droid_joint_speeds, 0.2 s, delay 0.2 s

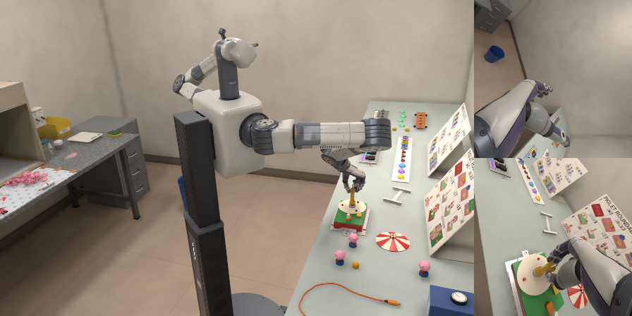R joints 94 40 -128 120 -147 66 -68, 498 -169 131, 0 0 -100, 99 -15 0, 18, tips 15 32 124, 24 65 126, 6 64 125, -10 40 66, -21 39 59. L joints 95 92 -39 144 -128 109 -9, 377 445 662, 99 10 3, 8 -93 36, 96, tips 15 12 123, 21 -106 124, 4 -106 125, -13 -107 122, -28 -104 102. Torso joints 793. Base. Camera -532 -1302 990, 37 83 -42, 89 -44 -8

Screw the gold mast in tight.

[-0.25, -0.35, 0.38, -0.24, 0.55, 0.94, 0.94, 1.00, -0.002, -0.030, 0.016, 0.000, 0.007, 0.005, 0.003, 0.006, 0.004, 0.000, 0.000, -0.009, 0.005, 0.000, -0.008, -0.01, 0.04, -0.01, -0.01, 0.01, -0.04, 0.00, 0.00, 0.000, 0.000, 0.000, 0.000, 0.000, 0.000, 0.000, 0.000, 0.000, 0.000, 0.000, 0.000, 0.000, 0.000, 0.000, 0.000, 0.000, 0.000, 0.00]
